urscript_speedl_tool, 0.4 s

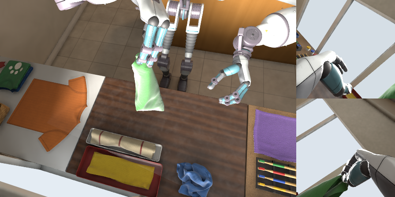R -31 389 313, -25 76 -60, 32 -51 -79, 0, tips 22 50 153, 31 65 155, 6 59 153. L 227 645 341, -82 34 -46, -48 0 88, 46, tips 22 -25 153, 30 -91 155, 6 -92 155. Base. Camera 1812, -6 89 45, 100 7 0

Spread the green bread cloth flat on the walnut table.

speedl(in_tool([0.001, 0.005, 0.003, -0.19, 0.09, -0.70]), a=5) # right
rq_move(254) # right
set_thumb([0.000, 0.000, 0.000]) # right
set_index([0.000, 0.000, 0.000]) # right
set_middle([0.000, 0.000, 0.000]) # right
speedl(in_tool([0.000, 0.002, 0.007, -0.03, 0.00, 0.01]), a=5) # left
rq_move(156) # left
set_thumb([0.000, 0.000, 0.000]) # left
set_index([0.000, 0.000, 0.000]) # left
set_middle([0.000, 0.000, 0.000]) # left
set_base([0.000, 0.000, 0.000])
